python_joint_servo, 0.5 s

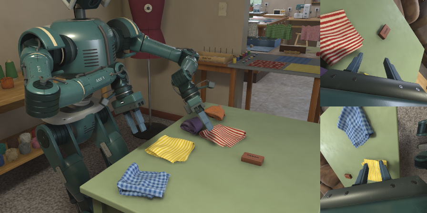R joints 76 38 -90 135 51 -93 5, 372 -103 916, 42 1 -91, -91 0 -42, 30. L joints 67 33 -82 104 -145 74 104, 550 92 890, 62 -6 -78, 36 -86 36, 60. Torso joints 389. Base. Camera 974 -866 1362, -52 78 -35, 83 55 -2
right.servo_j([1.326, 0.669, -1.576, 2.354, 0.889, -1.630, 0.096])
right.gripper.move(0.030)
left.servo_j([1.171, 0.574, -1.435, 1.817, -2.533, 1.293, 1.820])
left.gripper.move(0.060)
torso.move(0.389)
base.move(0.000, 0.000, 0.000)

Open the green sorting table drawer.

right.servo_j([1.325, 0.669, -1.577, 2.354, 0.887, -1.628, 0.095])
left.servo_j([1.241, 0.445, -1.523, 1.466, -2.520, 1.078, 1.461])
left.gripper.move(0.064)
